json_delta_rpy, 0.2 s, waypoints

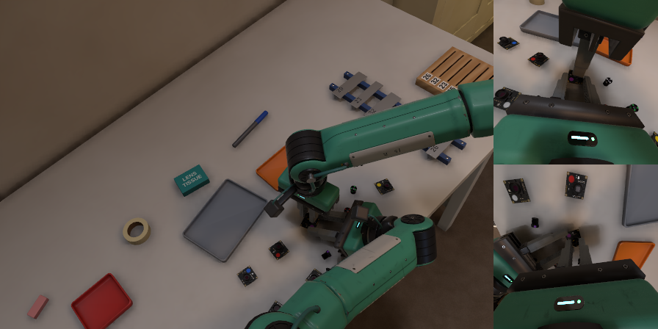R 684 -78 36, 0 1 -100, 96 26 0, 13. L 661 -84 16, 82 34 -46, 38 -92 0, 31. Camera 360 204 870, 51 -26 -82, -62 -77 -13

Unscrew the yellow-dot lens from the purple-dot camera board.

{"right": {"position": {"x": 0.1, "y": 1.3, "z": -0.1}, "rotation": {"roll": 0.1, "pitch": 0.0, "yaw": 18.5}, "grip": 0.11}, "left": {"position": {"x": 0.1, "y": -0.1, "z": -0.1}, "rotation": {"roll": -0.1, "pitch": 0.0, "yaw": 0.0}, "grip": 0.19}}
